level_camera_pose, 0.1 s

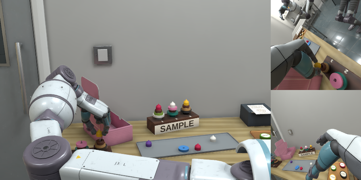R 529 350 1127, -77 62 14, -7 -29 95, 119, tips 21 -14 152, 30 130 154, 6 130 155. L -149 551 1202, 6 95 31, -98 0 18, 10, tips 22 -36 153, 24 -77 155, 9 -55 85. Base. Camera 660, -1 31 95, 100 2 0
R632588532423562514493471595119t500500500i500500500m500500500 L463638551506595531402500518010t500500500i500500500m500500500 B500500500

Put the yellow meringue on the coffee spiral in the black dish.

L463639551506595531402500518000t500497499i500503499m500500501
